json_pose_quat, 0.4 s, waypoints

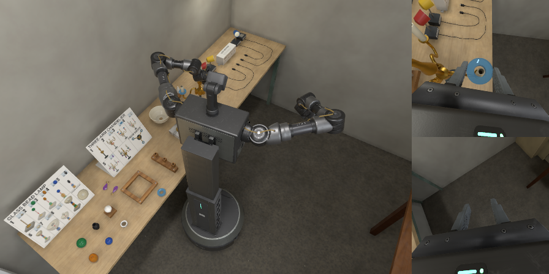R 538 -480 329, 57 -29 -77, -47 -88 -1, 46. L 568 235 344, 65 -17 -74, -28 -96 -2, 56. Base. Camera -828 -419 1752, 52 28 -80, 43 -90 -4
{"right": {"position": [0.538, -0.480, 0.329], "rotation": [0.077, 0.912, -0.231, 0.330], "gripper": 0.046}, "left": {"position": [0.568, 0.235, 0.344], "rotation": [0.040, 0.922, -0.136, 0.359], "gripper": 0.056}, "base": [0.000, 0.000, 0.000]}

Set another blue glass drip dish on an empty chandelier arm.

{"right": {"position": [0.538, -0.481, 0.328], "rotation": [0.076, 0.912, -0.231, 0.330]}, "left": {"position": [0.572, 0.225, 0.340], "rotation": [0.012, 0.928, -0.073, 0.366], "gripper": 0.051}}
